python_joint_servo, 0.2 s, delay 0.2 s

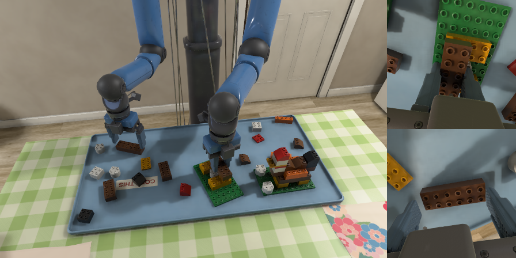R joints 19 -6 112 0 -107 2, 357 -319 49, 0 1 -100, -37 -93 0, 94. L joints -29 25 74 1 -99 46, 505 -28 61, 0 0 -100, 30 -96 0, 30. Torso joints 829. Base. Camera 975 -134 674, -72 5 -69, 10 99 -4
right.servo_j([0.340, -0.112, 1.960, 0.000, -1.865, 0.042])
right.gripper.move(0.094)
left.servo_j([-0.502, 0.431, 1.289, 0.009, -1.734, 0.804])
left.gripper.move(0.030)
torso.move(0.829)
base.move(0.000, 0.000, 0.000)

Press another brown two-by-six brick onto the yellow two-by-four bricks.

right.servo_j([0.344, -0.114, 1.959, -0.005, -1.860, 0.038])
left.servo_j([-0.504, 0.431, 1.286, 0.009, -1.730, 0.808])
left.gripper.move(0.000)
